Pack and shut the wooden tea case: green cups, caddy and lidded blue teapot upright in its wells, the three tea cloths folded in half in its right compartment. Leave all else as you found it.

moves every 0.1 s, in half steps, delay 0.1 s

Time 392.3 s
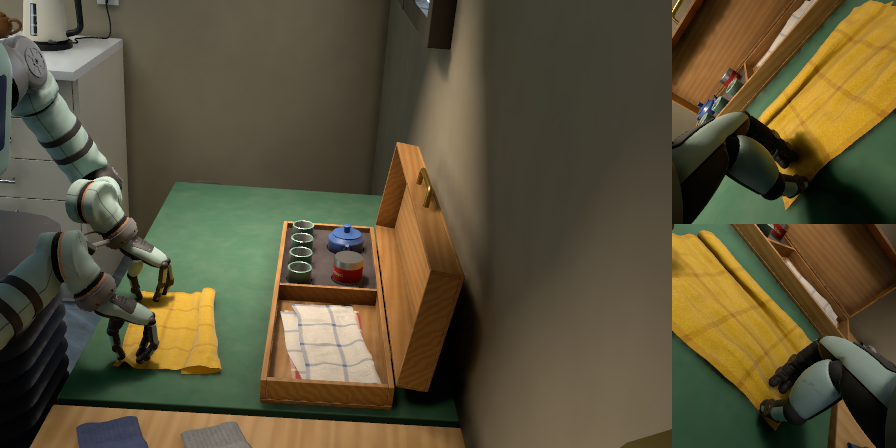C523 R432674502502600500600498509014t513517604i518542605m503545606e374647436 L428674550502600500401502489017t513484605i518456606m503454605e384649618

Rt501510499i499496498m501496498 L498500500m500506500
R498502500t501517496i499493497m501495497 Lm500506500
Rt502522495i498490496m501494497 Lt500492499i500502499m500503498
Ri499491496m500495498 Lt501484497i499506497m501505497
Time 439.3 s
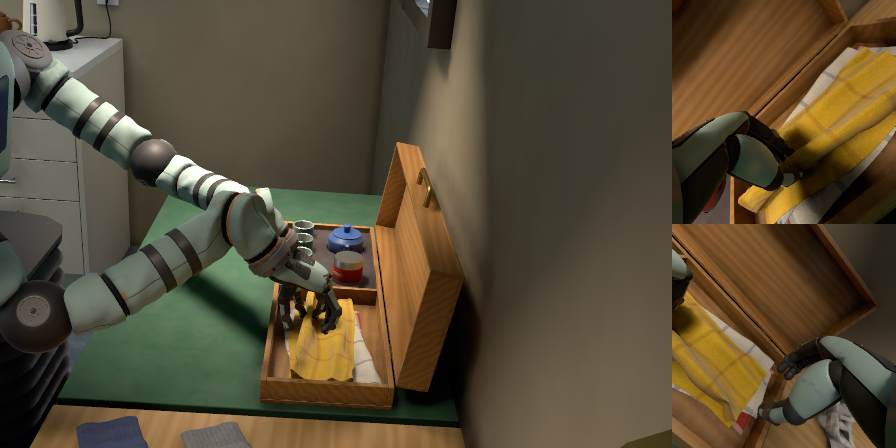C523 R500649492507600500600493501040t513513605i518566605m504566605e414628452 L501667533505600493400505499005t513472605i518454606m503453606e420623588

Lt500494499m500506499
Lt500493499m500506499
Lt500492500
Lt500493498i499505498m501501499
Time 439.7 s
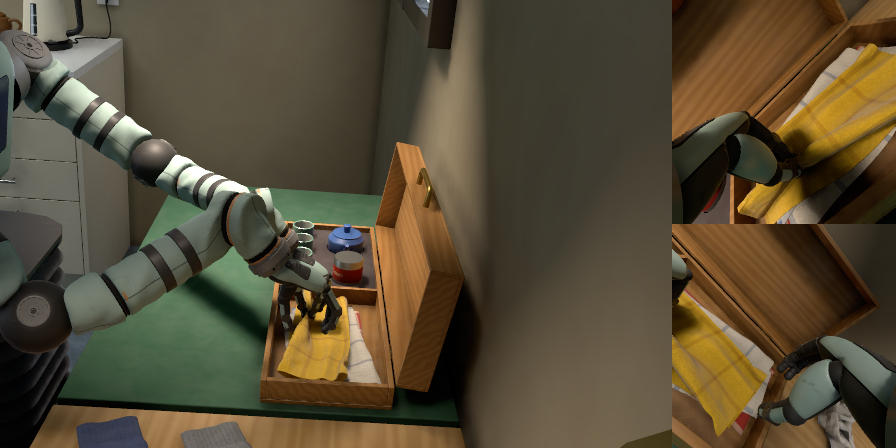C523 R500649492507600500600493501040t513513605i518566605m504566605e414628452 L501667533505600493400505499000t513470606i518458605m503459606e420623588

Lt501486495i498509496m501504498
Lt502480493i498512495m501506497
Lt502480493i498512495m501507497
hold
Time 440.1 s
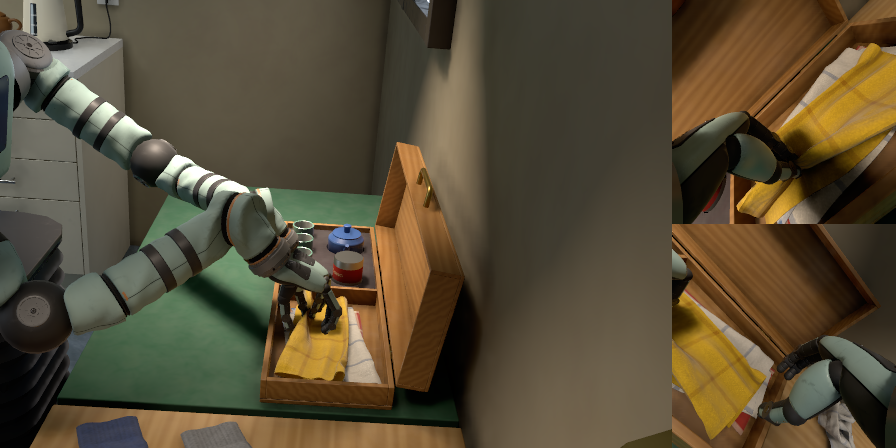C523 R500649492507600500600493501040t513513605i518566605m504566605e414628452 L501667533505600493400504499000t511469606i517459605m503460605e420623588

hold
hold
Li495508496
L496492503502500498500
L496488503
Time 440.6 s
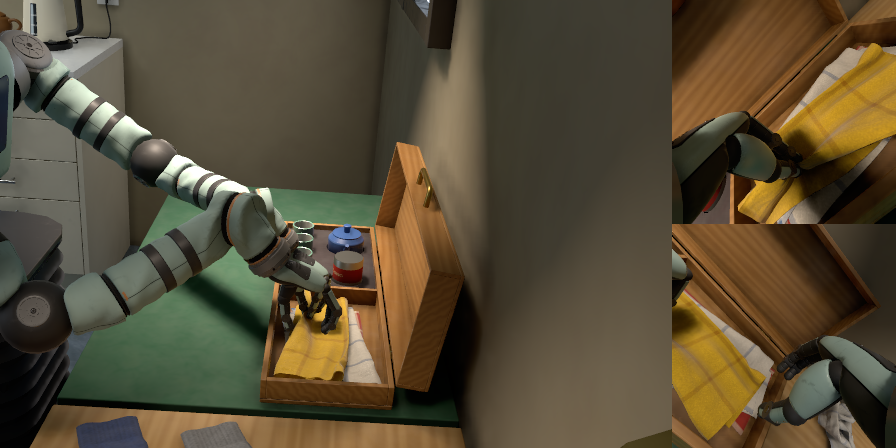C523 R500649492507600500600493501040t513513605i518566605m504566605e414628452 L501667533505600493400505499000t512469606i521462604m504459606e420623588

L496486501501500496500
L496482501503500495500
L496482501503500495500
L498482498503500495500
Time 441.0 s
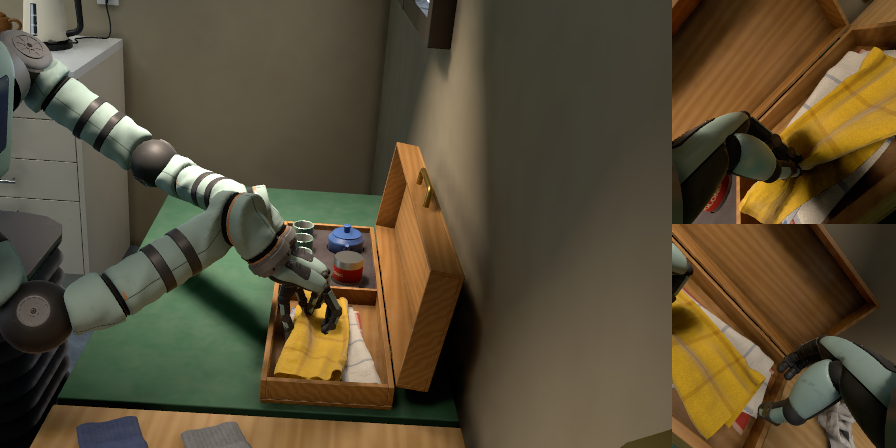C523 R500649492507600500600493501040t513513605i518566605m504566605e414628452 L500665533508600495400508499000t512469606i521462604m504459606e420623588

L498484500503500495500
L498486500
hold
L496494501
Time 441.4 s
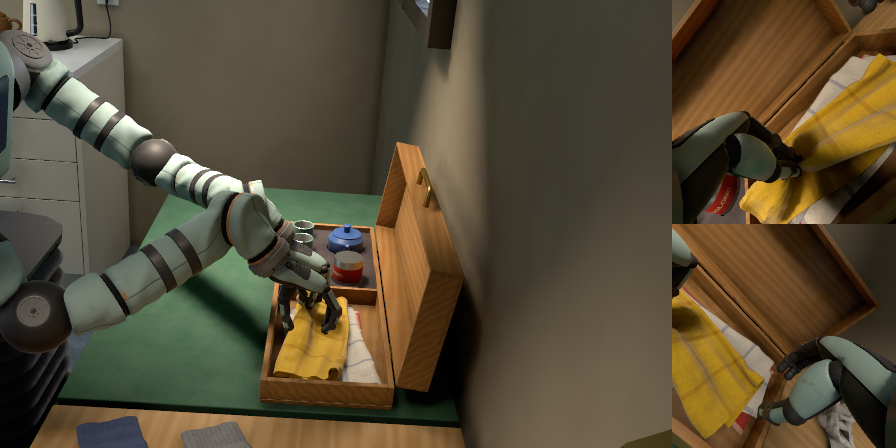C523 R500649492507600500600493501040t513513605i518566605m504566605e414628452 L501662533510599496401510499000t512469606i521462604m504459606e420623588

hold
hold
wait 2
L498496502500498498500
L498496502500496498500
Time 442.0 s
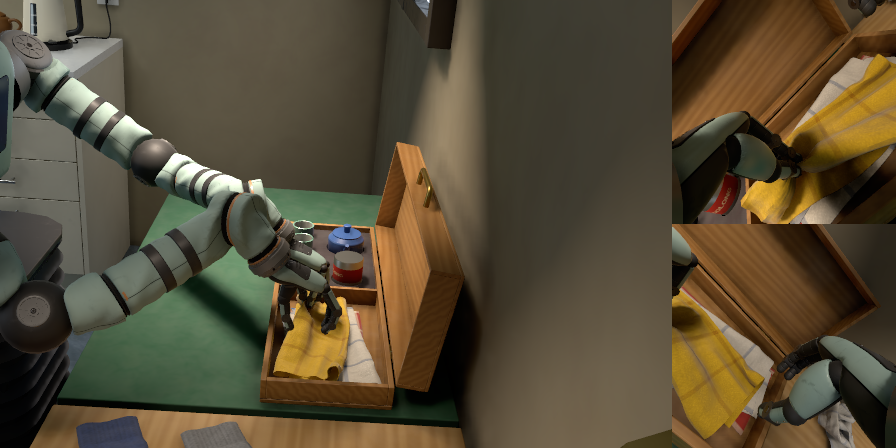C523 R500649492507600500600493501040t513513605i518566605m504566605e414628452 L501662533511599497401511499000t512469606i521462604m504459606e420623588

L500498500500494500500
L502498500500494500500
L502496500500492500500
L502498500500490500500
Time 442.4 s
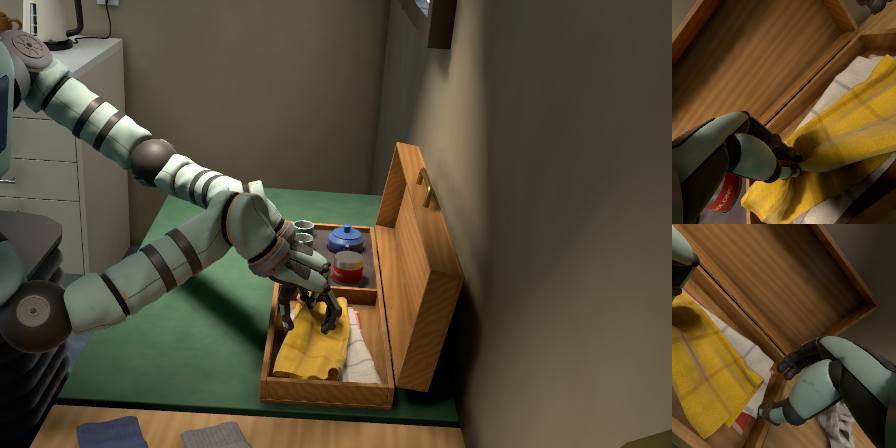C523 R500649492507600500600493501040t513513605i518566605m504566605e414628452 L501662533511599497401511494000t512469606i521462604m504459606e420623586

L502498500500488500500
L502496500500488500500
L502496500500490498500
L502498500500490498500
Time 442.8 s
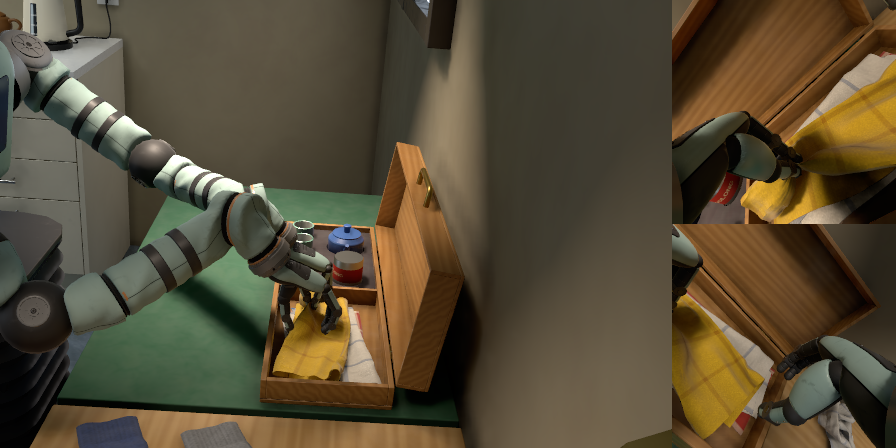C523 R500649492507600500600493501040t513513605i518566605m504566605e414628452 L502662532511599498402511485000t512469606i521462604m504459606e421622583

L502496500500490500500
L502496502500490500500
L502498500500490500500
L502498500500492500500
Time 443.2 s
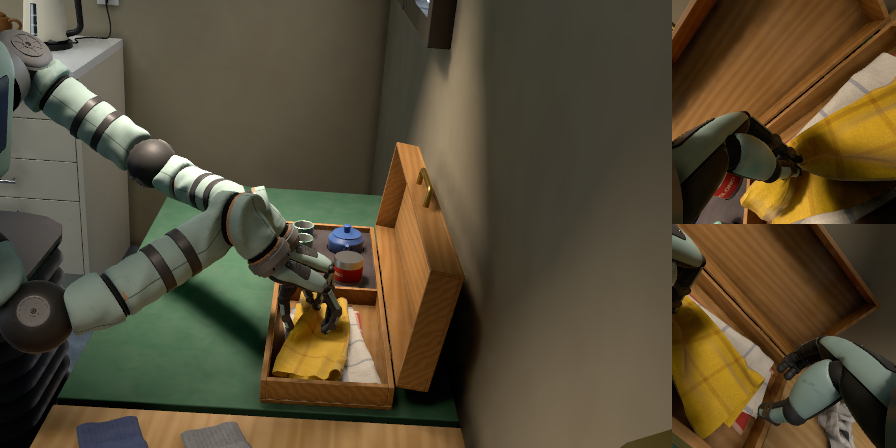C523 R500649492507600500600493501040t513513605i518566605m504566605e414628452 L504663532511599499403511478000t512469606i521462604m504459606e421620579

L500496500500494498500
hold
L498496502500498500500
hold
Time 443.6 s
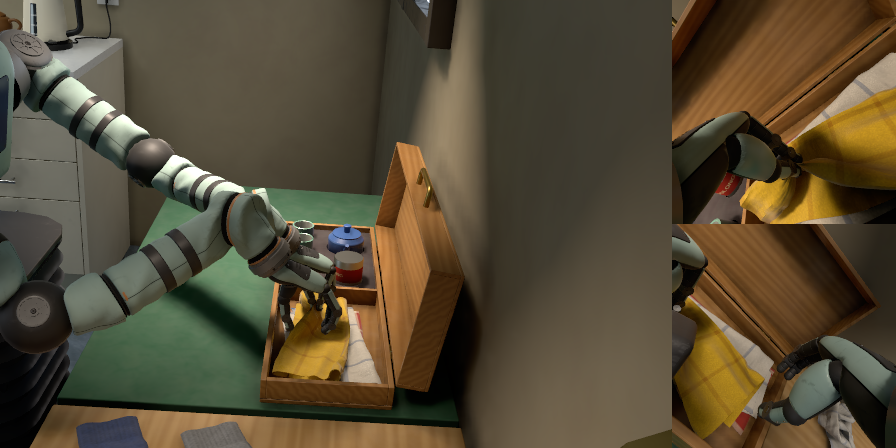C523 R500649492507600500600493501040t513513605i518566605m504566605e414628452 L504662532512599499404511475000t512469606i521462604m504459606e421620578

hold
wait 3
L497496505
hold
hold
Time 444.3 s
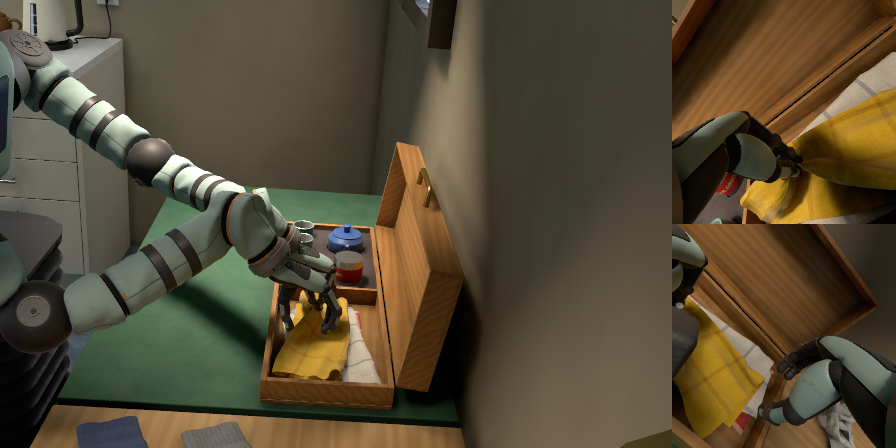C523 R500649492507600500600493501040t513513605i518566605m504566605e414628452 L504662532512599499404511474000t512469606i521462604m504459606e421620578

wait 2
R492498503t500495500i500505500m500505500
R488500504498500502500t500489500i500511500m500511500 L496498503500502500500
R481502507499500504500t500485500i500514500m500514500 L496498503500504500500
R475504510501500506500 L496496501500506500500
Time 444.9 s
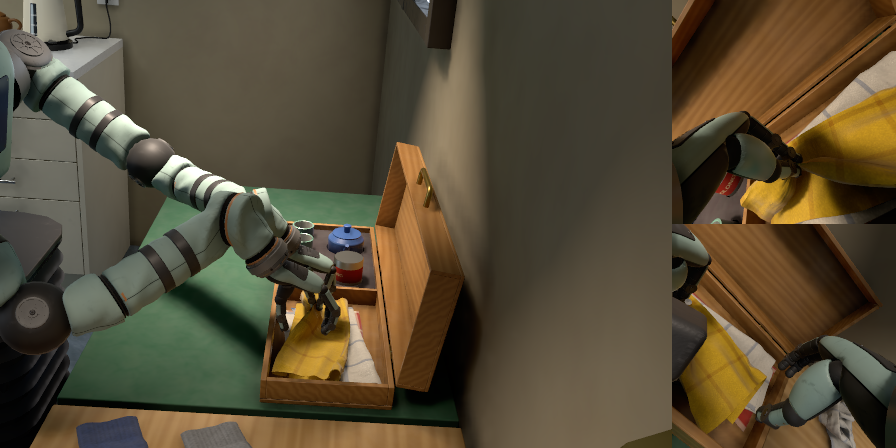C523 R498650493505600499600495501058t512504605i518575605m504575605e413629452 L504663532511599499404511476000t512469606i521462604m504459606e421620579

R470506513501498508500 L496496501498508500500
R466506514499498508500 L496496501498508500500
R463508512499500508500 L494496503498508500500
R463508512499500508500 L494498503498508498500
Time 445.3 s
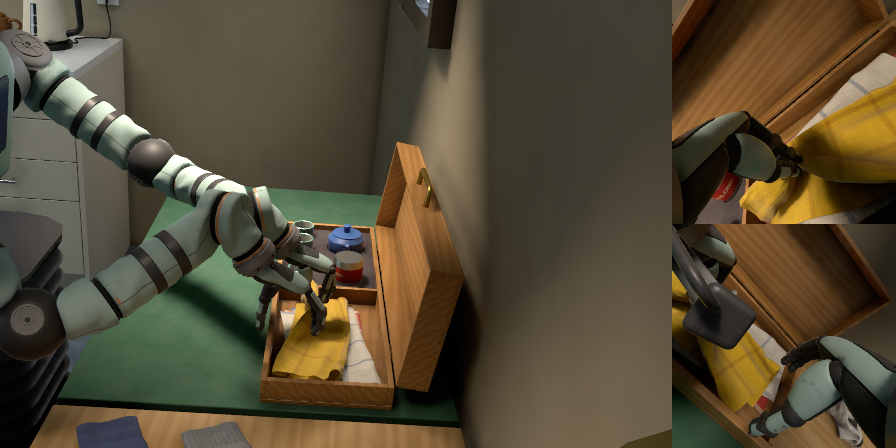C523 R490652495499600500600501502070t512498605i518580605m504580605e411632453 L504663532511599498402510482000t512469606i521462604m504459606e421621581

R464508514499500508500 L496498503498508498500
R464508514499500508500e492508501 L496498503500508500500
R464508514499500508500 L496496501500508500500
R466512514500500510500 L496496501498508500500
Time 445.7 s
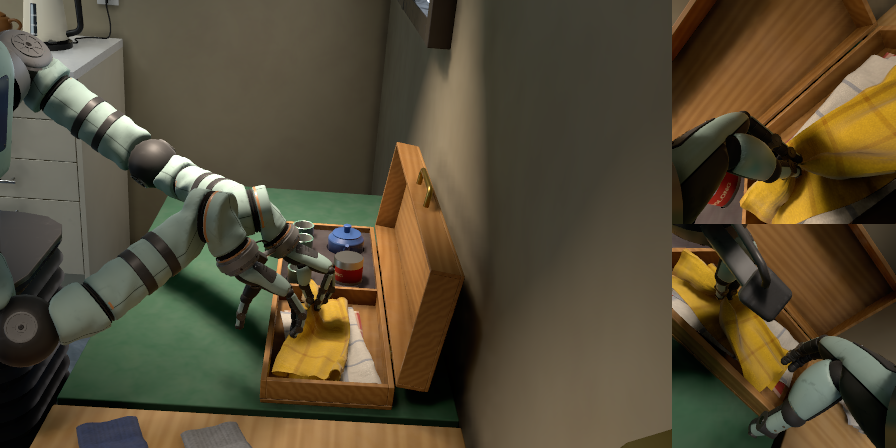C523 R482655498493600499600507502070t512497605i518580605m504580605e408635453 L503663532511599496401511488000t512469606i521462604m504459606e421622583

R473518510 L496498503498508500500
R479524507501500504500 L496498503498506500500
R486528504 L496496501498506500500
R496526501 L496496501498506500500
